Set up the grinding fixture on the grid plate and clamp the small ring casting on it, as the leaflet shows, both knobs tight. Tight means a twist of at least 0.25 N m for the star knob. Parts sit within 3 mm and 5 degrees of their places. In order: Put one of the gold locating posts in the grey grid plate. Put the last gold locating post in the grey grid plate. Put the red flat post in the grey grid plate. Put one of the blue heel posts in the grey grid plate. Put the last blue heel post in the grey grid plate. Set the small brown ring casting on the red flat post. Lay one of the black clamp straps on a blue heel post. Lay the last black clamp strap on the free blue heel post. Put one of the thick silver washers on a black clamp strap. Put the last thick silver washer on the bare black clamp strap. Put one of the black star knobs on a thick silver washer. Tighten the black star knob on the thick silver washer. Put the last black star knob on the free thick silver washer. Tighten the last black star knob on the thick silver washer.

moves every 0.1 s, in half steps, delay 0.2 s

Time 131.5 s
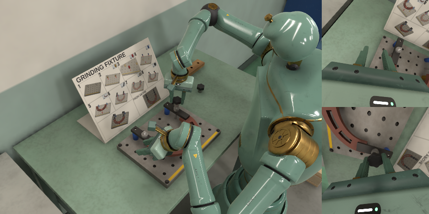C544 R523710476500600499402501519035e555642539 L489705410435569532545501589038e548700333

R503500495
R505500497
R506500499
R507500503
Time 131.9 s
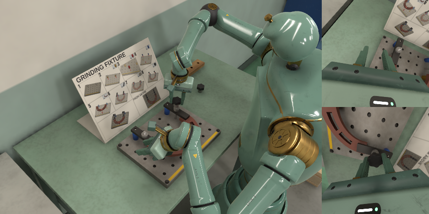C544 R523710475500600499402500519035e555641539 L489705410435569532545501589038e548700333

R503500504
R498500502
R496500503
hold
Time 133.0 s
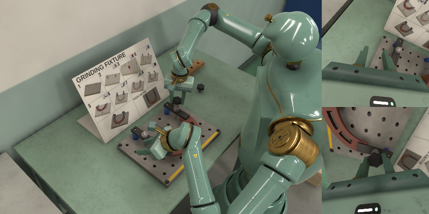C544 R524710476500600499402500519035e555642539 L489705410435569532545501589038e548700333

R500496500
R502488500
R502488500
hold
hold
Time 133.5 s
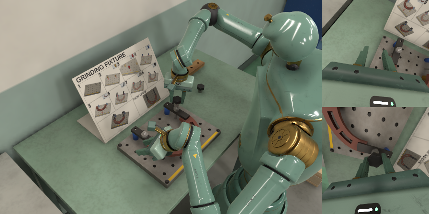C544 R524708476500600499402500519035e556641539 L489705410435569532545501589038e548700333

R500498500
hold
R500500500498500500500
R500504500
R500508500
R500506500
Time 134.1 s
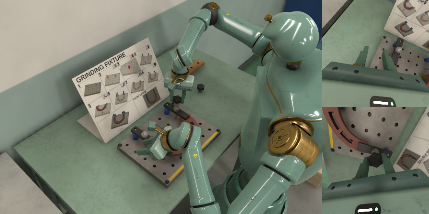C544 R523708476500600498402500519035e556641540 L489705410435569532545501589038e548700333

R500504498
hold
R504500497
hold
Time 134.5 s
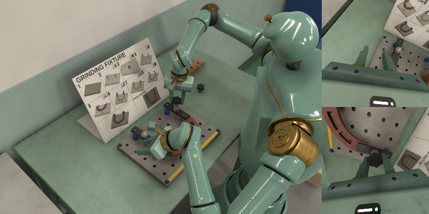C544 R523710475500600498402501519035e555642540 L489705410435569532545501589038e548700333

R504500499
R504500501
hold
R501500504
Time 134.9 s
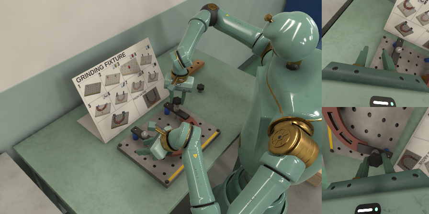C544 R524710475500600498402500519035e555642540 L489705410435569532545501589038e548700333

R499500504
hold
R496498501
R495498497500500500500
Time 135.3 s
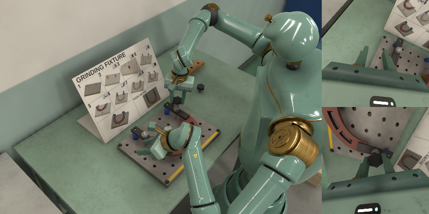C544 R524710476500600498402501519035e556642540 L489705410435569532545501589038e548700333

R497498495
R501500494
R503500495
R505500497
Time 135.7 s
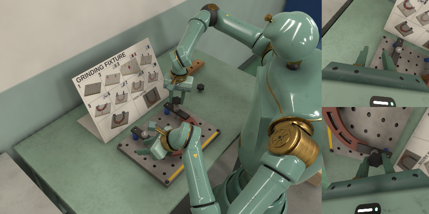C544 R523710475500600498402501519035e555642539 L489705410435569532545501589038e548700333

R508500500
R507500503
R501500504
R496500503
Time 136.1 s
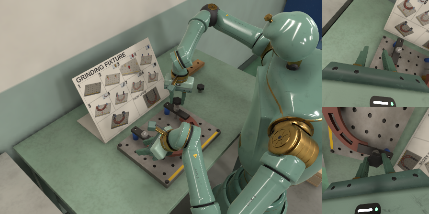C544 R524710475500600498402501519035e555642540 L489705410435569532545501589038e548700333

hold
hold
hold
R500502500
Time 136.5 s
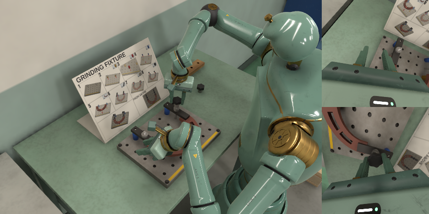C544 R524710475500600498402501519035e555642540 L489705410435569532545501589038e548700333

R500506500
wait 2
R500496500
R500488500
R502488500
hold
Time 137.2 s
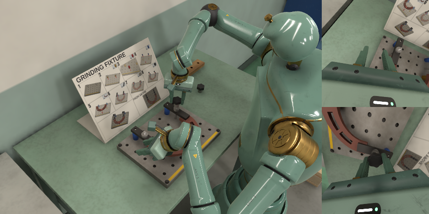C544 R523709475500600498402501519035e555642540 L489705410435569532545501589038e548700333

hold
R500498502
hold
R502500502
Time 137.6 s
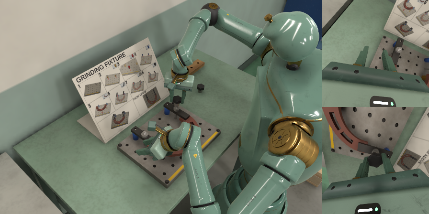C544 R524708475500600498402501519035e556641540 L489705410435569532545501589038e548700333

R502504502
R500506502
R500506502
R502508502
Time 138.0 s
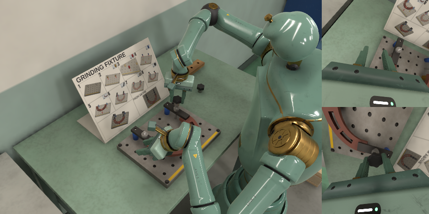C544 R524709476500600498402501519035e556642540 L489705410435569532545501589038e548700333

R502512500
R500514500e497502496
R500512500
R502506500
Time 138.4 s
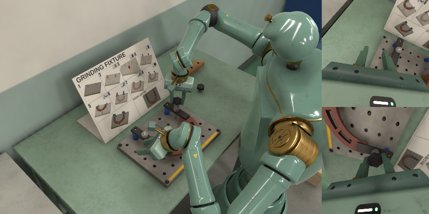C544 R524712476500600498402501519035e555643540 L489705410435569532545501589038e548700333

R500502500
hold
hold
R500502500500544500500
R500502500500590500500
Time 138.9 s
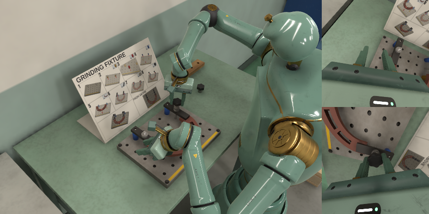C544 R524712476501600498402501519035e555643540 L489705410435569532545501589038e548700333

R500502500500608500500
R500502500500608498500e502462487
R500502500500608498500
R500502500500608498500
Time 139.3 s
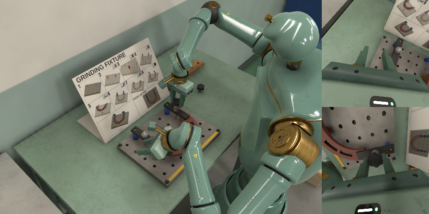C544 R524712476500600498439502579035e556637538 L489705410435569532545501589038e548700333

R500502500500608498500e502462477
R500502500500608498500
R498502500500608498500
R498502500500608498500e503464473
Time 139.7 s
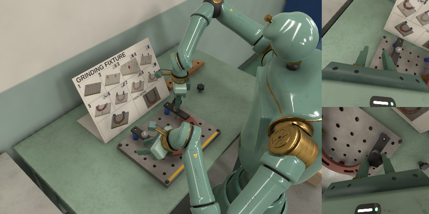C544 R524712476500600498515502599035e557628534 L489705410435569532545501589038e548700333

R498502500500608498500e504470481
R498502500498608498500e502486489
R498502500498608498500e500500500
R498502500498608498500e499506504
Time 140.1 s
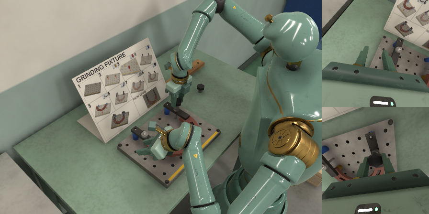C544 R524712476500600499582501558035e557622530 L489705410435569532545501589038e548700333

R498502500498608498500e499508506
R498502500498608498500e499506504
R498502500498608498500e500500500
R498502500498606498500e500500500
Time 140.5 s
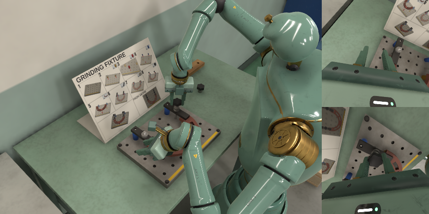C544 R524712476500600499598500481035e557622530 L489705410435569532545501589038e548700333

R496502501498606500500e500508508
R498502502498608500500e500510510
R498502502498608500500e499508506
R498502502498608500500e500502502
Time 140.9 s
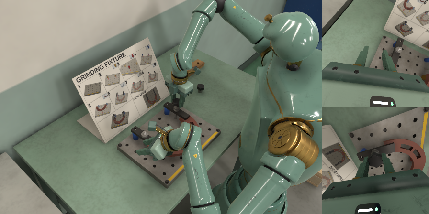C544 R524712476500600499555499417035e557622529 L489705410435569532545501589038e548700333

R498502502498608500500e500500500
R498502502498608500500e500502502
R498502502498608500500e501502504
R498502502498608500500e499508506
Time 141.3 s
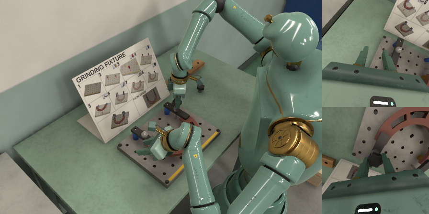C544 R524712476501600499478499402035e557622529 L489705410435569532545501589038e548700333

R498502502498608500500e500500500
R498502502498606500500
R498502502500606500500
R498502502500608500500
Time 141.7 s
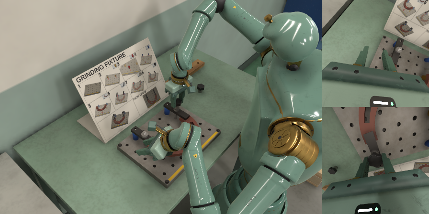C544 R524713476501600498415500448035e558620528 L489705410435569532545501589038e548700333

R498502502500608500500
R500502502500600500500e513448434
R498500502500562500500e512456440
R498500502500524500500
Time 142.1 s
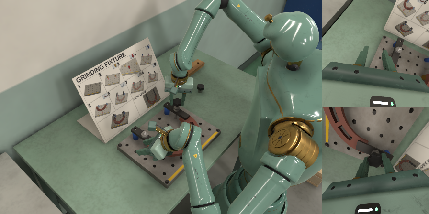C544 R524713476501600498403501523035e560611518 L489705410435569532545501589038e548700333

hold
hold
R498500502500498500515
hold
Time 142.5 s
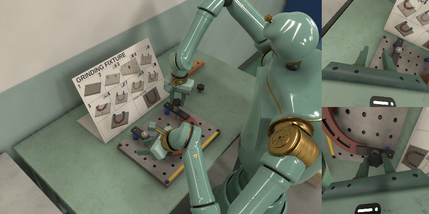C544 R524713476501600498406501534035e560608514 L489705410435569532545501589038e548700333

hold
hold
R502500500500492500500
R502500500500452500500
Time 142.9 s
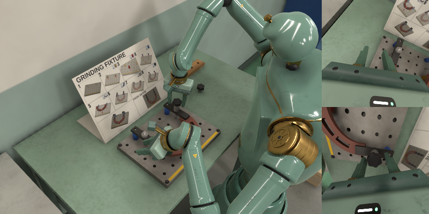C544 R524713476501600498406501533050e560608514 L489705410435569532545501589038e548700333

R502500500500412500500
R502500500500392500500
R502500500500388502500e488556560
R500500500500388502500
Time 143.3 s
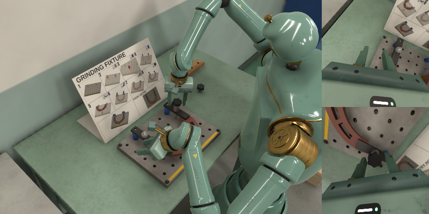C544 R524713476501600498402501479050e559614522 L489705410435569532545501589038e548700333

R500500502500388500500
R500500500500388500500
R502500498500390500500
R500500500500390500500
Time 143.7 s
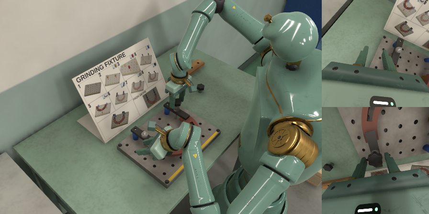C544 R524713476501600498450499413050e557625532 L489705410435569532545501589038e548700333

R500500500500388500500
R502502500498388502500
R502500500498388502500
R502500500500388500500
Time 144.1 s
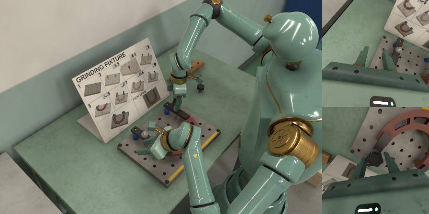C544 R524713476500600498531498405050e556634537 L489705410435569532545501589038e548700333

R500500500502388500500
R500500498500388502500
R502500498498388502500
R502500500500388500500
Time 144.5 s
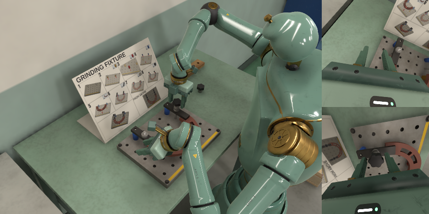C544 R523713476501600498591499459050e555642540 L489705410435569532545501589038e548700333

R500500500500388502500
R500500500500388502500
R502500500500388502500
R502500500500388500500
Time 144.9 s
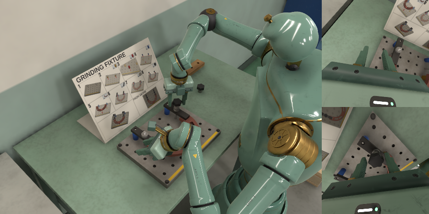C544 R523713476500600498591500541050e555650541 L489705410435569532545501589038e548700333

R502500500500388500500
R500500500500390502500
R500500500498388502500
R502500500498388500500
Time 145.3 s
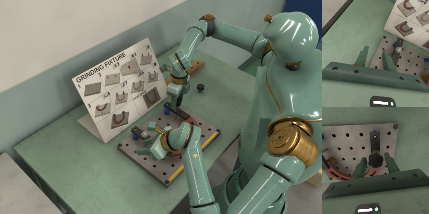C544 R523713476501600498531501595050e555657541 L489705410435569532545501589038e548700333

R502500500500388500500
R500500498500388502500
R500500498498388502500
R502500500498388502500
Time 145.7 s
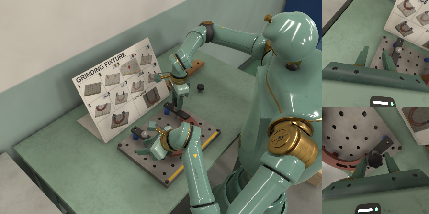C544 R523713476501600498450502587050e555665541 L489705410435569532545501589038e548700333

R502500500500396502500
R502498500500434500500
R502498500500476500500
hold
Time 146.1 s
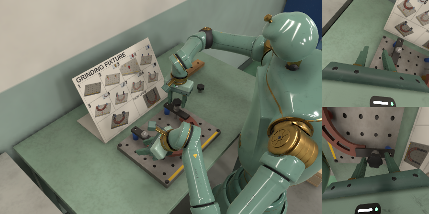C544 R523713476501600498406501534050e555671540 L489705410435569532545501589038e548700333

R500500500500502500460
R500500500500502500460
R500500500500500500460
R498500500500500500490
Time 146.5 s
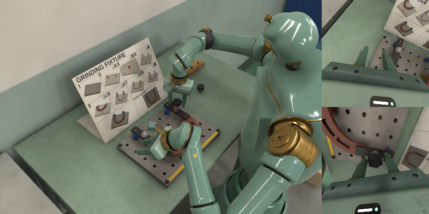C544 R524713476501600498406502533035e555671540 L489705410435569532545501589038e548700333

R498500500500500502490
R498500500500500502490
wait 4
R498500500502546500500
R498500500502590500500
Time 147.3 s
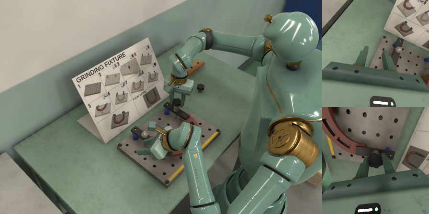C544 R524713476501600498406502533035e555671540 L489705410435569532545501589038e548700333

R498500500502608500500
R498500502502610498500
R498498502502610498500
R498498502502610498500
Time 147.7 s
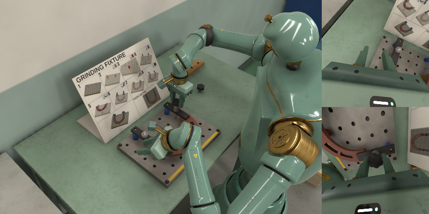C544 R523713476500600498443502582035e555664541 L489705410435569532545501589038e548700333

R498498502500610498500e500470502
R498498502499610496500
R498498502499610496500
R498498502500610498500
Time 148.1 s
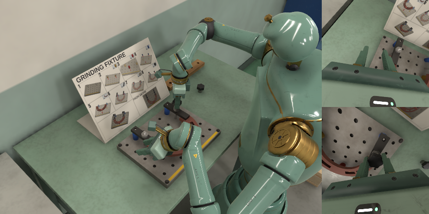C544 R523713476500600498519502598035e555657542 L489705410435569532545501589038e548700333

R498498502500610498500
R498498502500610498500
R498498502500610498500
R498498502500610498500
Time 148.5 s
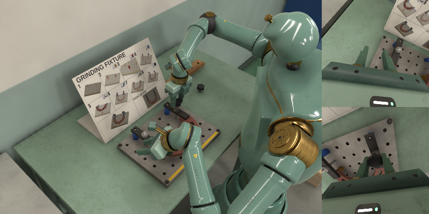C544 R524713476500600498584501553035e555650541 L489705410435569532545501589038e548700333

R498498502500610498500
R498498502500612498500
R498498502500612498500
R498496502500610498500
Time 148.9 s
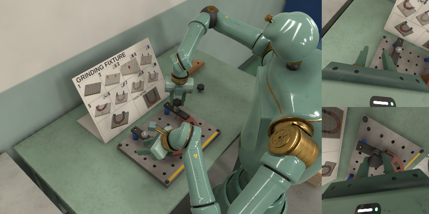C544 R524713476500600498597500476035e555642540 L489705410435569532545501589038e548700333

R498496502500610498500
R498496502498610498500
R498496502498610498500
R496496503498610498500
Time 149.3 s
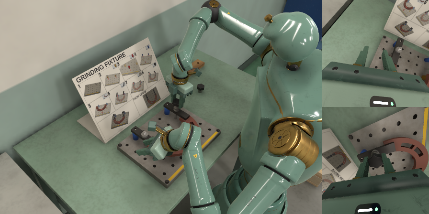C544 R524713476500600499550499413035e556635537 L489705410435569532545501589038e548700333

R496496503498612498500
R496496503498612498500
R496496503498610498500
R496496503500610500500
